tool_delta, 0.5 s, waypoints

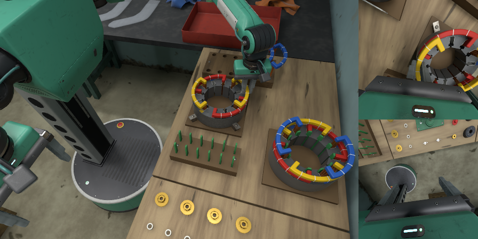R -277 368 137, 0 100 0, -32 0 -95, 110. L 186 616 560, -1 100 0, -100 -1 4, 13. Base. Camera 729, -8 81 58, 100 9 0

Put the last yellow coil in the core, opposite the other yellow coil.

R500499500500500500500 L500500504500500500513 B500500500
